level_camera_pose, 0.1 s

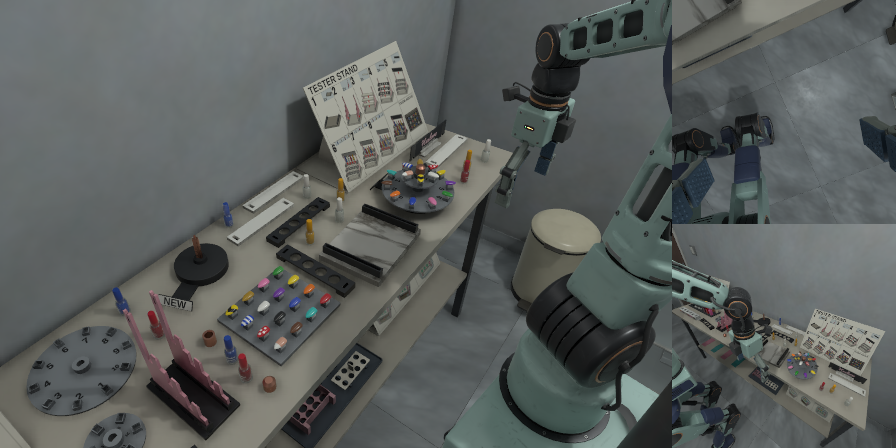R 364 563 766, 1 100 0, 71 -1 70, 138. Base. Camera 796, 0 65 76, 100 0 0
R591641442501600500571499570138 B500500500

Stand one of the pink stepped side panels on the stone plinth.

R578642439500600500571500570138
